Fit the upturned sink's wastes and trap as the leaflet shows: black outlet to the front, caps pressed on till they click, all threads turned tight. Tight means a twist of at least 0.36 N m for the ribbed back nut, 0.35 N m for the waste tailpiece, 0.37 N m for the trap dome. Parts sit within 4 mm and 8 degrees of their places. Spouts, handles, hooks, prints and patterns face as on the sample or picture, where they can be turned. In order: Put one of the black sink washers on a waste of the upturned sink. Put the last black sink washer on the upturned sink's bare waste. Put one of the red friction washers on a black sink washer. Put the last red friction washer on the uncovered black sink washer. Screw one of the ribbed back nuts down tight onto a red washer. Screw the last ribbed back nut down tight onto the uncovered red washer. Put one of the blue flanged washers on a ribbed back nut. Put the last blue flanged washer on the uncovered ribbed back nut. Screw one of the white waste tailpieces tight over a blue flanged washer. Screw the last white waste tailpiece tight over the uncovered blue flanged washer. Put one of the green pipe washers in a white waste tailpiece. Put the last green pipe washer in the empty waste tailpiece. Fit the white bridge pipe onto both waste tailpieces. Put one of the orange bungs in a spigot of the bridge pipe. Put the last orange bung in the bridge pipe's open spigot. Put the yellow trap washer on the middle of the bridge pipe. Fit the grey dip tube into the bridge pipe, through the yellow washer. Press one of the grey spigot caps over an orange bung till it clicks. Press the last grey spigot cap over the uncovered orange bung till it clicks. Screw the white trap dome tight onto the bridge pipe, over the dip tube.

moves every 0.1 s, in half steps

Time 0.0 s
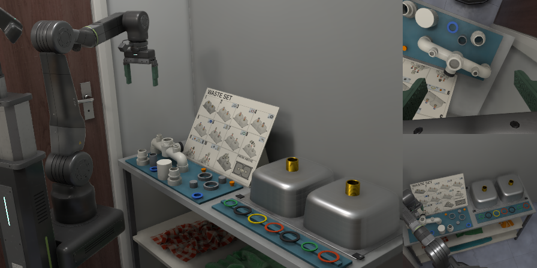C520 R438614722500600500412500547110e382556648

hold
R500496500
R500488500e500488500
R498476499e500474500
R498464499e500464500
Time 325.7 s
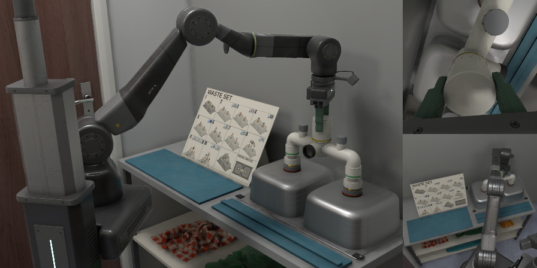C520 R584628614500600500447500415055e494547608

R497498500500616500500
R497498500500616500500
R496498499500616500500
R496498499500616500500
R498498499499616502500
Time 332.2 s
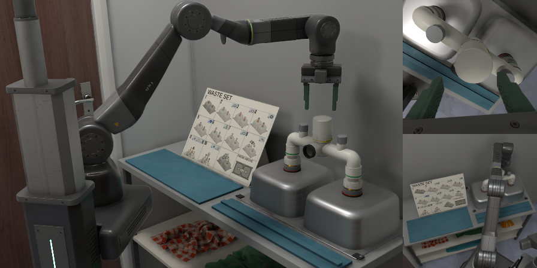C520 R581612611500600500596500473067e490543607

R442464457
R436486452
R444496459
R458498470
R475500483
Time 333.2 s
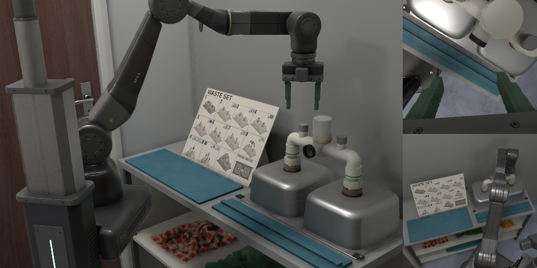C520 R567609601500600500596500473067e476531600

hold
hold
hold
hold
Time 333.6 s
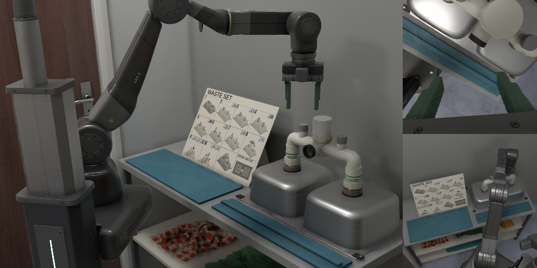C520 R567609601500600500596500473067e476531600

hold
hold
R497498500
done
